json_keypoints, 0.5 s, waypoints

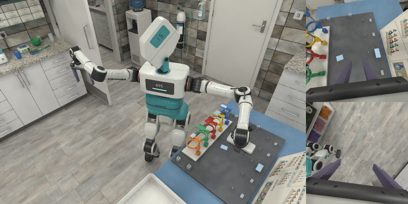R 171 -604 234, 0 0 -100, 0 -100 0, 128. L 376 560 117, -39 16 -91, 38 92 0, 41. Base. Camera 1176 380 1079, -71 -30 -64, -35 93 -5
{"right": {"points": [170.5, -604.2, 354.4, 170.6, -530.1, 234.4, 170.6, -678.1, 234.3]}, "left": {"points": [422.6, 540.7, 225.7, 387.2, 588.2, 117.0, 363.8, 532.0, 117.1]}, "base": [0.0, 0.0, 0.000]}

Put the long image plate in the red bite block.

{"right": {"points": [170.7, -604.1, 354.3, 170.6, -530.1, 234.3, 170.7, -678.1, 234.3]}, "left": {"points": [422.6, 667.6, 177.4, 386.8, 716.3, 69.3, 363.7, 660.0, 68.8]}}
